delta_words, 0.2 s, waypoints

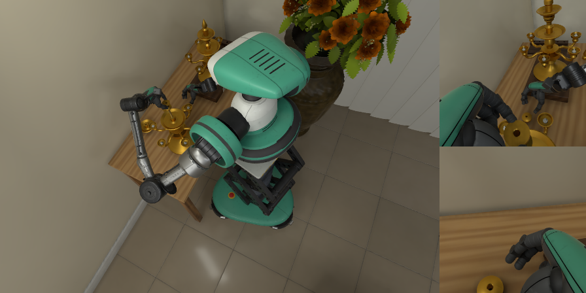R -296 1241 921, -45 85 -28, -53 0 85, 45, tips 15 17 124, 24 77 125, 6 77 125, -10 40 66, -22 39 59. L -325 946 695, 38 92 10, 21 2 -98, 17, tips 15 -25 124, 15 -69 125, 6 -45 63, -10 -43 56, -22 -42 50. Base. Camera 2022, -8 89 44, 100 9 0

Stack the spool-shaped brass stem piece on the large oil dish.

R right 0 open 1t500500500i500499500m500499500r500500500l500500500 L down 21 near 1 close 15t501489497i502511497m500500500r500500500l500500500 B500500500
